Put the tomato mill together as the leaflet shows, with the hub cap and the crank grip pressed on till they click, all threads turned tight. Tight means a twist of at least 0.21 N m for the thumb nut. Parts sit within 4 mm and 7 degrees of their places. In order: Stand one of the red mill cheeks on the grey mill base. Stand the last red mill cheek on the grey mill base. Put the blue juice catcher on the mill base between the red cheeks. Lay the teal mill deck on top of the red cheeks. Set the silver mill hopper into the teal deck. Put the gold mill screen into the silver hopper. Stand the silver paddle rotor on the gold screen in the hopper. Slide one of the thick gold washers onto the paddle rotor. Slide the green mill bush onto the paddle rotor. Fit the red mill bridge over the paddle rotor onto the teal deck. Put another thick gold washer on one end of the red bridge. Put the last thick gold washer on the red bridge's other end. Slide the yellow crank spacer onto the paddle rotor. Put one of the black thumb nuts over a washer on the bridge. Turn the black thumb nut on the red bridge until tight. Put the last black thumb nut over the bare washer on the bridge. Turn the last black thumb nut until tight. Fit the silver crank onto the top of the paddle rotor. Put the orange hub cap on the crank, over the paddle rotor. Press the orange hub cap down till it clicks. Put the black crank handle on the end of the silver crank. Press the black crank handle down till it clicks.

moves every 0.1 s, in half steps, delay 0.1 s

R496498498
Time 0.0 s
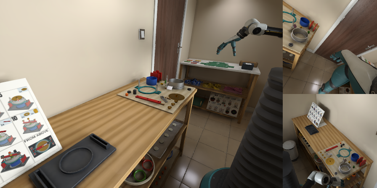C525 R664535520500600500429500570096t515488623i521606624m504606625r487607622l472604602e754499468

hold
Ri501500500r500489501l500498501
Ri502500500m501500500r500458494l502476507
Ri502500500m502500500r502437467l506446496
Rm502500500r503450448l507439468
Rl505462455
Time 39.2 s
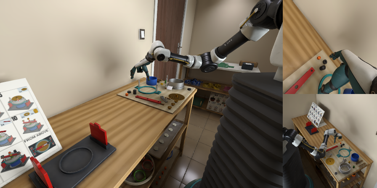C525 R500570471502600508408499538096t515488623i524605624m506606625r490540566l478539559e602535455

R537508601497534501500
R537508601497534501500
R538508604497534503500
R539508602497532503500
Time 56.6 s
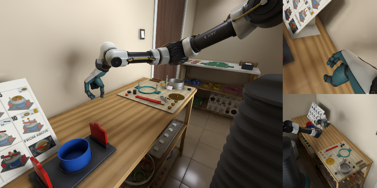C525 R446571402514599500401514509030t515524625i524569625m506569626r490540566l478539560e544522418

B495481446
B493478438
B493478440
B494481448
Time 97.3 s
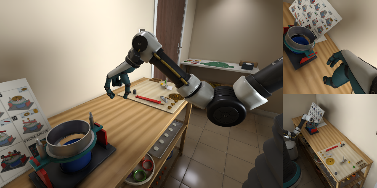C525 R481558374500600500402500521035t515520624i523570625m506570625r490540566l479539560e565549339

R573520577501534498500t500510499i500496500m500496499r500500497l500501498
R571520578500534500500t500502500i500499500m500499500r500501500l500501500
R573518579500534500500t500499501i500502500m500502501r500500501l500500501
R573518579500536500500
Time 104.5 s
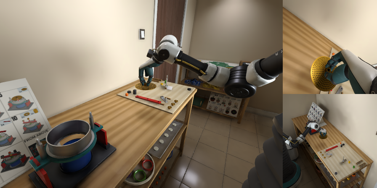C525 R501559412500600501420500559009t515533624i524558626m506556625r490543556l478542551e588542365

R428474419500460500500
R429478417499462502500
R432482416499462502500
R434484415500460500500
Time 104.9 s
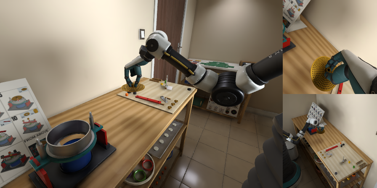C525 R486555396499600501406499535009t515533624i524558626m506556625r490543556l478542551e571544355

R439486415500460500500
R443490415499462502500
R443492415499462502500
R446494413500462500500
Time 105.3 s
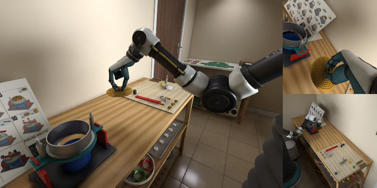C525 R471554376499600500400499503009t515533624i524558626m506556625r490543556l478542551e559543344

R446494413500462500500
R446496413500462500500
R446496413501460503500
R447496412499460502500
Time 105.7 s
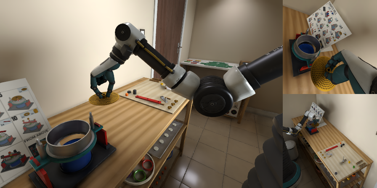C525 R461554361499600501402499479009t515533624i524558626m506556625r490543556l478542551e548539334

R447496412499462502500
R448496414500462500500t500512496m500492495
R448500414500462500500
R452512420499464502500
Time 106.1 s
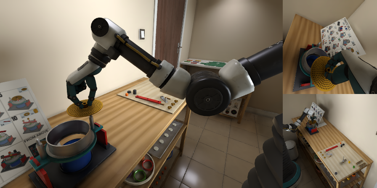C525 R450554343499600500412499452009t515533624i524557625m506556625r490543556l478542551e538531325

R459528432501470503500
R474542454501480503500
R488546477
R499532493500498500500
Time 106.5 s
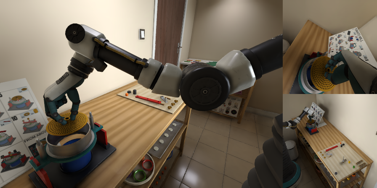C525 R443563333498600500421498439009t515533624i523557625m506556625r490543556l478542551e534527321

hold
hold
hold
R503498497
R504502495501502498500
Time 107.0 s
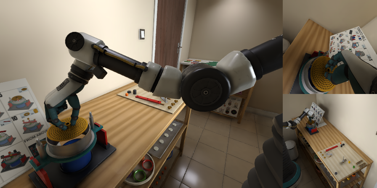C525 R443564333498600500421498439009t515533624i523557625m506556625r490543556l478542551e534527321

R502508496
R502514496
R501520498
R501528498
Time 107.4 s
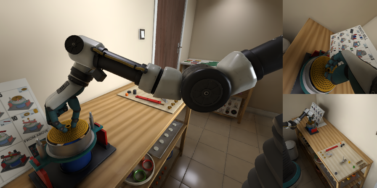C525 R443567333499600500420499440009t515533624i523557625m506556625r490543556l478542551e534528321

R503540499
R503550497
R503544497
R502528496
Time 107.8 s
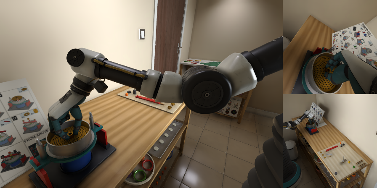C525 R443577333499600500420499440009t515533624i523557625m506556625r490543556l478542551e535529321

R501512498
hold
hold
hold
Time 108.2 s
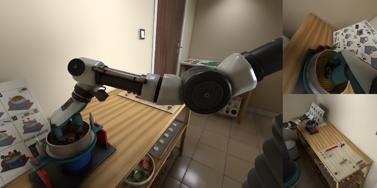C525 R443580333499600500420499440009t515533624i523557625m506556625r490543556l478542551e535529321

R503498497t501507498i500497498m500496498
Rt500499500i500499500m500499500
Rt500498500i500502500m500502500
R501496498t500496500i500504500m500504500
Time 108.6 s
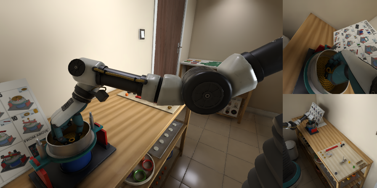C525 R443580333499600500420499440012t515531624i524558626m506557625r490543556l478542551e535529321

Rt500492500i500511500m500511500r500499502l500499501
R501492498i500511500m500512500r500496503l501497503
R502470496t500497500i500507500m500507500r500499505l501498505
R503444499t500501500i500502500r500499504
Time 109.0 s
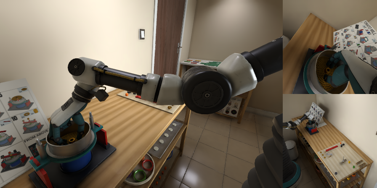C525 R443578333499600500420499440030t515524624i524569625m506569625r490540559l479539554e535529321

R504418502r500501505l500500502
R505404504500502500500i500499500l500500502
R510396513500508500500r500500503
R515404526500514500500t500501500r500499503l501500503
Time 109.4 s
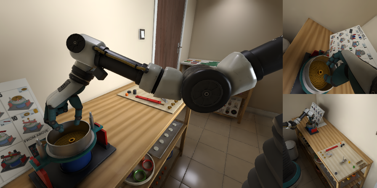C525 R444560334499600500419499442028t515525624i524568625m506568625r490541564l478539557e534527321

R523426547501522498500t500505499i500498500m500498500r500499501
R531452564501528498500t500501500i499500500m500501500r500500501
R538488573499532497500i500499500m500499500l500500501
R538518573498534499500
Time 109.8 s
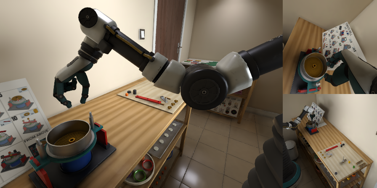C525 R450550347499600501409500458026t515527624i523567625m506568625r490540566l479539559e537530327

R537540570500534500500
R536548568501532498500
R530546557501526498500
R522536540500518500500
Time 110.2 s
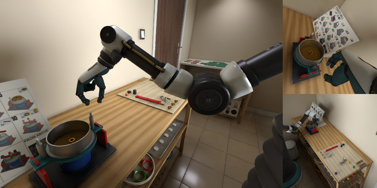C525 R458560362500600500402500481025t515527624i524567625m506567625r490541566l479539560e546537333

R511520520500510500500
hold
hold
R502496496
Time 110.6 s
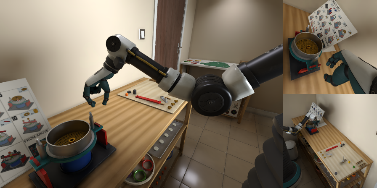C525 R458562364500600500401500484025t515527624i524567625m506567625r490541566l479539560e547539334

B500499499
B501492492
B502479478
B504465464
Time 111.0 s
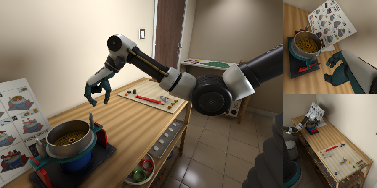C525 R461562370501600500401501486025t515527624i524567625m506567625r490541566l479539560e550539339

B504456454
B504452451
B504456454
B504466465
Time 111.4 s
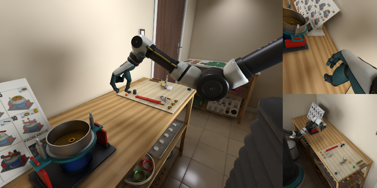C525 R482563408500600499400500500025t515527624i524567625m506567625r490541566l479539560e565539363

B502481480
B501490489
R496494485503500499500 B504486483
B509471467
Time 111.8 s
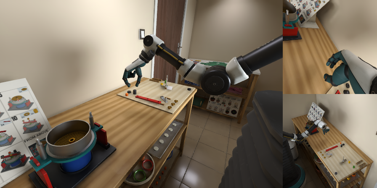C525 R490561417500600500400500505025t515527624i524567625m506567625r490541566l479539560e570539370

B513457453
B515450446
B514452449
B511463461
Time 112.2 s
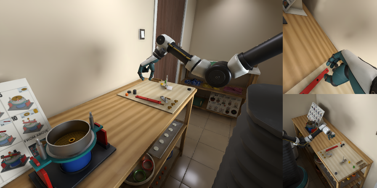C525 R515563454501600499402501519025t515527624i524567625m506567625r490541566l479539560e587539394

R495488481 B506480479
hold
hold
hold
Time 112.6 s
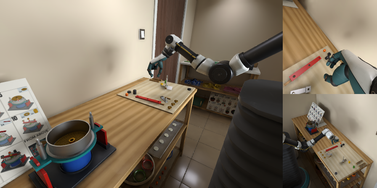C525 R520561459500600500403500523025t515527624i524567625m506567625r490541566l479539560e591539398

hold
hold
hold
hold
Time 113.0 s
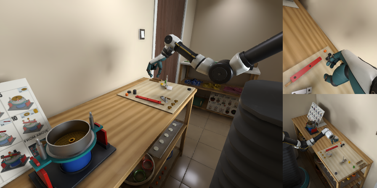C525 R521563461500600500403501523025t515527624i524567625m506567625r490541566l479539560e592539399

hold
hold
hold
R516496522500510500500
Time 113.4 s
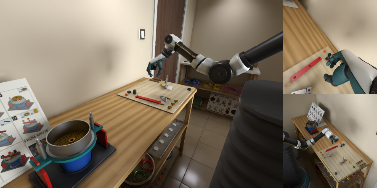C525 R521562460501600500403501523025t515527624i524567625m506567625r490541566l479539560e592539398

R535498550500520500500
R550496572500530500500
R556496578500534500500
R559496584502538501500
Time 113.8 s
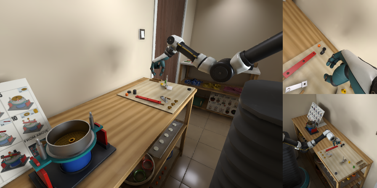C525 R530562474501600499409501541025t515527624i524567625m506567625r490541566l479539560e597537405

R558496584502536501500
R559496584502536501500
R558496584502536501500
R557500581503536499500
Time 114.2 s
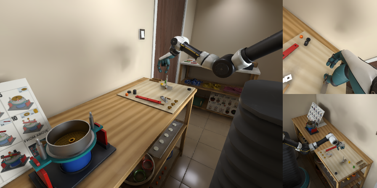C525 R542563492500600500422500563025t515527624i524567625m506567625r490541566l479539560e603533412

R551504574501532498500
R537518551500524500500
R521528527502514501500
R509522508
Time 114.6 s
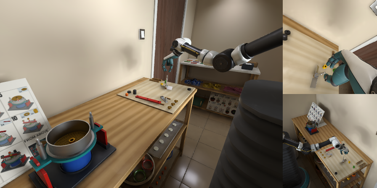C525 R551567504500600500435500576025t515527624i524567625m506567625r490541566l479539560e604529416

hold
hold
R500496496
R500500496
R500516496500502500500
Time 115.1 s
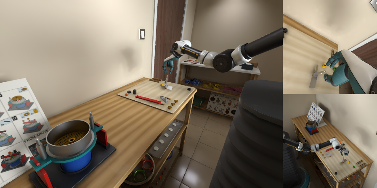C525 R551568504500600500435500576025t515527624i524567625m506567625r490541566l479539560e604529416

R500536496
R500552496
R499552497
R499544497
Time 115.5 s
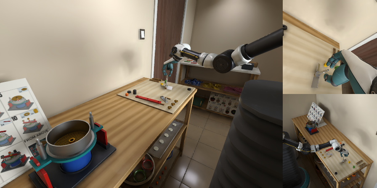C525 R551577504500600500436500577025t515527624i524567625m506567625r490541566l479539560e603530415

R500530496
R502522496
R502516496t500505500i500495500m500496500
R501508498
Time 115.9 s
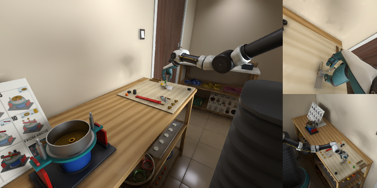C525 R551584504500600500436500577025t515527624i524567625m506567625r490541566l479539560e602530415

R500502496i500495500m500496500
Rt500504500i500495500m500496500
Rt500504500i500495500m500496500
Rt500504500i500495500m500496500
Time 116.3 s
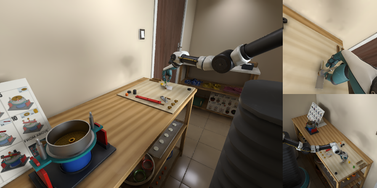C525 R550585504500600500436500577013t515533624i524560625m506561625r490541566l479539560e602530415

Rt500504500i500495500m500496500
Rt500504500i500495500m500496500
R501496498t500505500i500494500m500496500
Rt499500500m500495500
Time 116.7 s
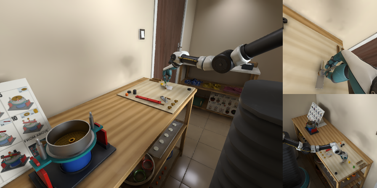C525 R550585504500600500436500577003t515537625i524553626m506556625r490541566l479539560e602530415

Rt500504498i499498499m500499499
Rt501509497i498498498m500498498r500500497l500500498
R502492496t501511496l501500497
R502478496t501509497i499497498m500496498r500500497
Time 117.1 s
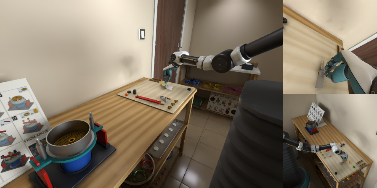C525 R551585504500600500436500577001t515538624i524553625m506556625r490541564l479539558e602530415

R500460496t500505499i500496499m500497499r500500497l501501497
R496436494t500504499m500496499r500500497
R490418487500496500500r500500497l500500498
R469420471500484500500t500506498m499496498r500501497l500500498
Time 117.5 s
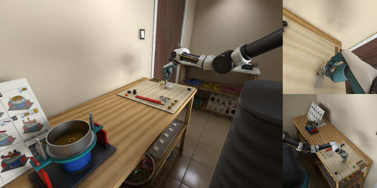C525 R550577504500600500436500577001t516538624i524552625m507556625r490541561l479540555e603531415

R447436451500472500500t500507498i499498499m499495498
R431450438500468500500t500508497r500501498l500501498
R427454436500466500500i499498499r499501498
R429456437500466500500
